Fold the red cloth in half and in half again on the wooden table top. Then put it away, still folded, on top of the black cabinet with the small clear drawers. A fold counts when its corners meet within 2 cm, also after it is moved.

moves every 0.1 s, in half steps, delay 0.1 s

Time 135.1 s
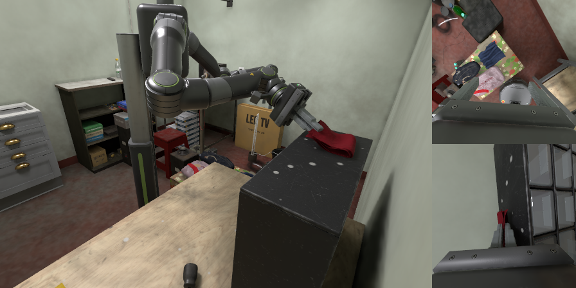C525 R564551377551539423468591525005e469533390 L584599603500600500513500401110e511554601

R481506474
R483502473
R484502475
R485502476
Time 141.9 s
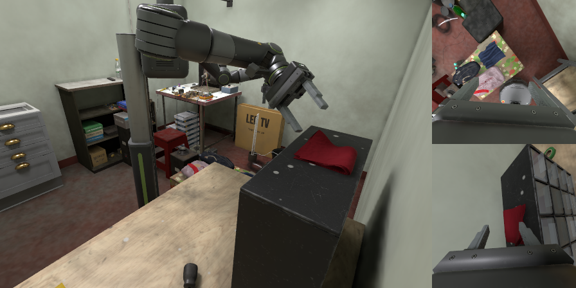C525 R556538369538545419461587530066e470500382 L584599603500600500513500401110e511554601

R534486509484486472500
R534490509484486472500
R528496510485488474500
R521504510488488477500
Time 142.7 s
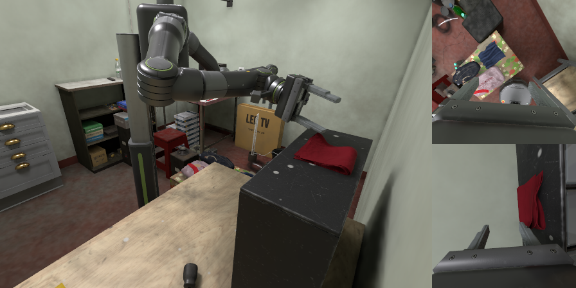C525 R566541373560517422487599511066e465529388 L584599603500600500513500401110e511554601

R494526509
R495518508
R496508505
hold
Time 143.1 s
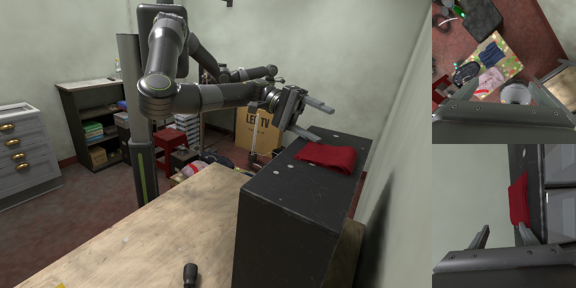C525 R566546374560516422487599510065e464535390 L584599603500600500513500401110e511554601

R496502500
hold
R496500500
R496486500
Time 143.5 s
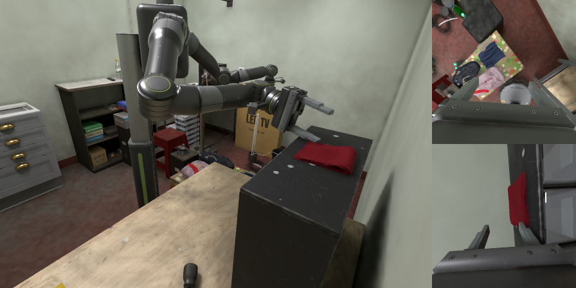C525 R566546374561516422487599510065e464535390 L584599603500600500513500401110e511554601

R494472502
R491462508500502500500
R486458516501506502500
R478456528499512503500
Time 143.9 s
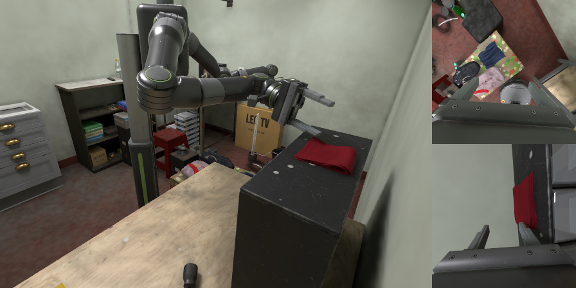C525 R565541375559517421487599511066e465530388 L584599603500600500513500401110e511554601

R470458538498516504500
R460468549499520506500
R453476556499520506500
R449482561499520506500
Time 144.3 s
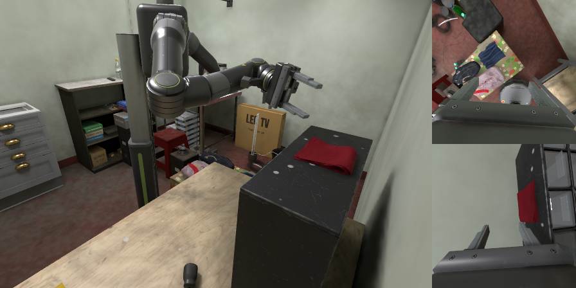C525 R557532386547518414484598512066e472537392 L584599603500600500513500401110e511554601

R449486561500520504500
R465492539
R487496513
R496498500498502501500
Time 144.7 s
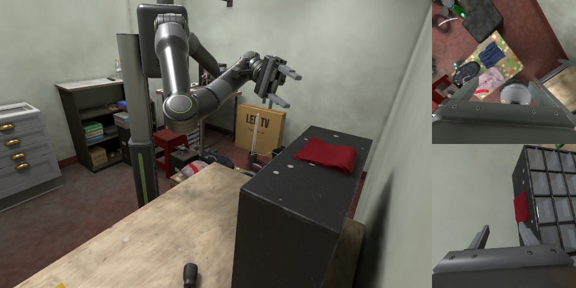C525 R550531394539520410483598514066e477548400 L584599603500600500513500401110e511554601

hold
hold
hold
hold
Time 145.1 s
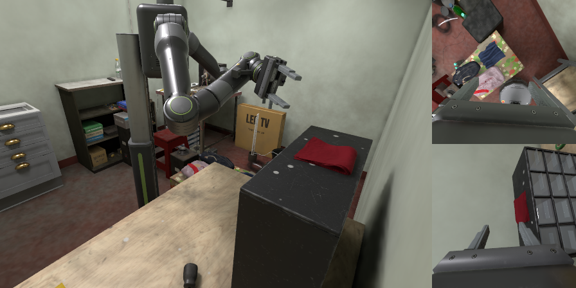C525 R550531394538520410482597514066e477549401 L584599603500600500513500401110e511554600

hold
R499496503
hold
hold
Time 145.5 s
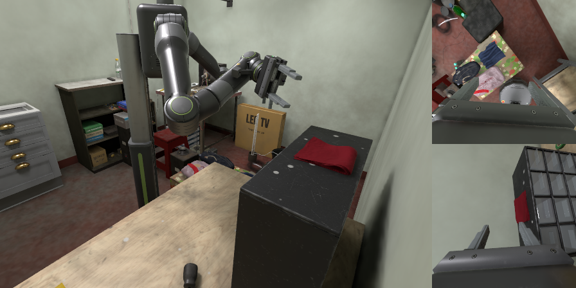C525 R550531394538520410483598514066e478550401 L584599603500600500513500401110e511554601

hold
hold
hold
hold
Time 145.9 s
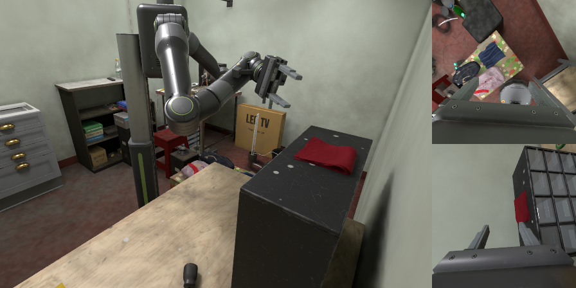C525 R551531394538520410483598514066e478550401 L584599603500600500513500401110e511554601

hold
hold
hold
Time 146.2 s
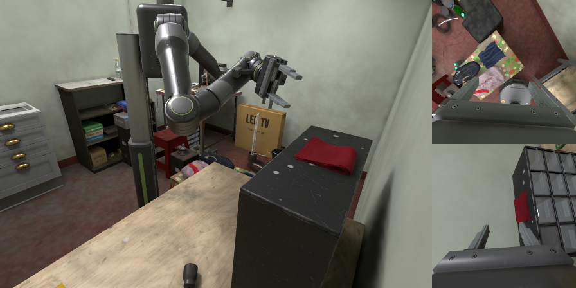C525 R551531394538520410483598514066e478550401 L584599603500600500513500401110e511554601

hold
hold
hold
hold
R497498502
done
